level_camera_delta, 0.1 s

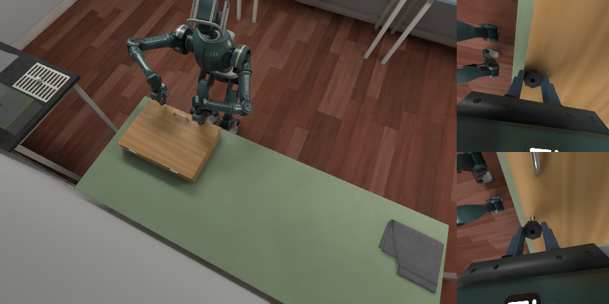R -445 1282 930, 0 100 -1, -44 0 -90, 34. L -193 1324 805, -1 100 2, -47 1 -88, 34. Base. Camera 2235, -1 91 40, 100 1 0

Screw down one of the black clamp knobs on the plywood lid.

R500500500500500500494 L500500500500509500493
